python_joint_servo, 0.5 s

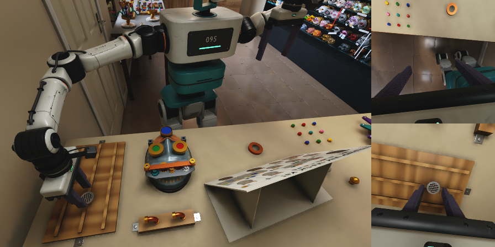R joints 79 72 -82 67 88 -86 -83, 460 -575 48, 0 0 -100, 98 -21 0, 52. L joints 154 60 -110 127 -43 102 -114, 260 240 313, 0 0 -100, 0 -100 0, 128. Torso joints 382. Base. Camera 791 -383 610, -65 29 -70, 38 93 4
right.servo_j([1.375, 1.254, -1.429, 1.168, 1.535, -1.507, -1.451])
right.gripper.move(0.052)
left.servo_j([2.691, 1.051, -1.912, 2.215, -0.756, 1.776, -1.986])
left.gripper.move(0.128)
torso.move(0.382)
base.move(0.000, 0.000, 0.000)

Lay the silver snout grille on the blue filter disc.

right.servo_j([1.339, 1.242, -1.434, 1.156, 1.539, -1.465, -1.450])
